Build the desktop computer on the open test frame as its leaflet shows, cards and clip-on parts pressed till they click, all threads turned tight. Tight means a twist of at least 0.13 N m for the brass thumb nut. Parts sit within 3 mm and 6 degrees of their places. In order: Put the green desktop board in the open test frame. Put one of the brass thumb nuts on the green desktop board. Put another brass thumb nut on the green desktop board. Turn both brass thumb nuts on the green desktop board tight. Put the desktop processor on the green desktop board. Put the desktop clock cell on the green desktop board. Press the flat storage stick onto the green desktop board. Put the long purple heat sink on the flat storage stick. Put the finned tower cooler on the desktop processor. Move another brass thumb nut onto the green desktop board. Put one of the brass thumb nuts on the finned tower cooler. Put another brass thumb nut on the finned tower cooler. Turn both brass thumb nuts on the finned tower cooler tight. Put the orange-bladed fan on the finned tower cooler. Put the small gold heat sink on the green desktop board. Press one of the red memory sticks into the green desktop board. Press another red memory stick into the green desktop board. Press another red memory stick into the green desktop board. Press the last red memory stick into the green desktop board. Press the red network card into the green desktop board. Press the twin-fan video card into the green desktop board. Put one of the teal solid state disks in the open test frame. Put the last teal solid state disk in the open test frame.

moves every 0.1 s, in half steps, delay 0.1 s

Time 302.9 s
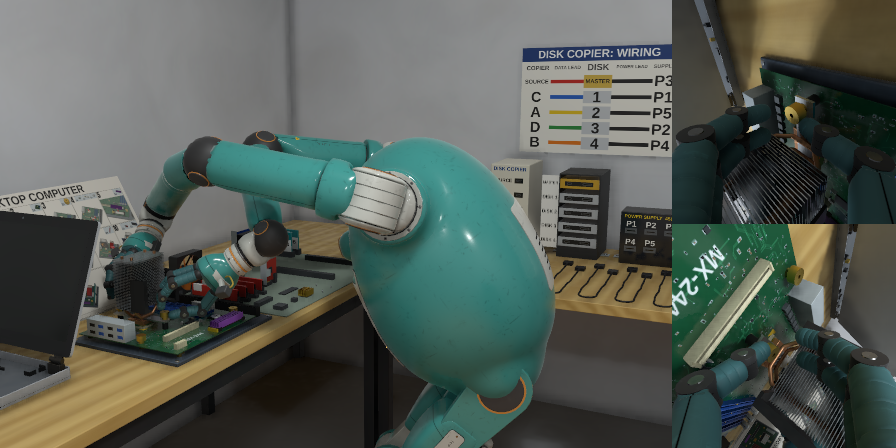C512 R423616601416555494452422459020t500481646i512518647m488518647e462549670 L395616619481565427544572553022t500520645i512481647m488481646e443547605

R480500548t500501500 L454500520t500499500
R471500524t500499500 L464500494
R479502491 L492500478t500501500
R496500474 L513498478
R510500475 L524500489
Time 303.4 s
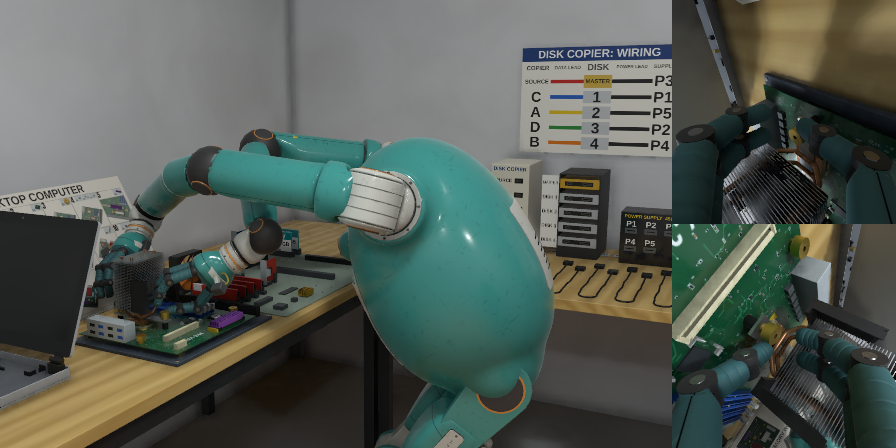C512 R418616606416555495452423459021t500481646i512518647m488518647e461548674 L389616619481565427544572553022t500520645i512481647m488481646e444551608

R510500469 L526500484
R504500464 L522500479
R514498480t500503500e501510491 L518500497
R522500507t500505500e497500510 L510502522
R507502536t500503500e493494528 L482502530t500498500
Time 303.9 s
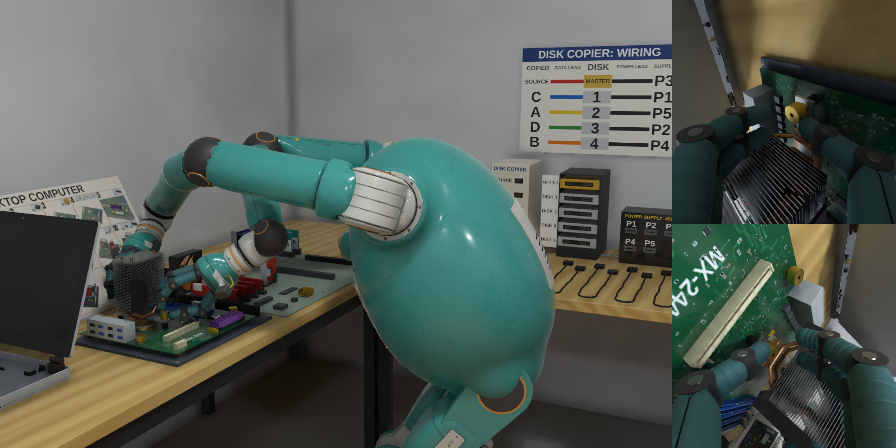C512 R422616600417555494452423458021t500480646i512518647m488518647e462549670 L395616618481565427544572553023t500521646i512481647m488481646e443546604

R482498548t500500499 L454500520t500499500
R471500524t500499500 L464500494
R479502491t500499500 L492502478
R497500475 L513500478
R510500475 L524498489
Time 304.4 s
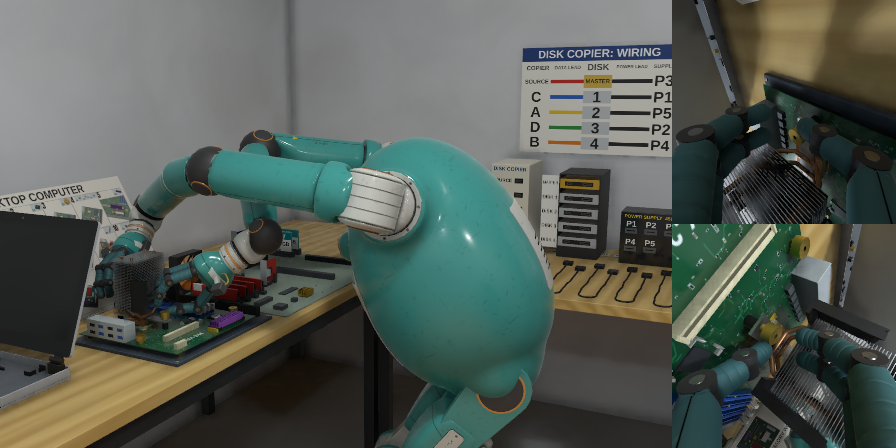C512 R418616605416555495452423459021t500480646i512518647m488518647e461549674 L389616619480565427544572553022t500520645i512481647m488481646e443550607

R510500469 L526500484e499472479
R504500464 L521500477
R514498480t500504499 L518500496
R522500507t500505499 L510502520
R507500536 L482502530
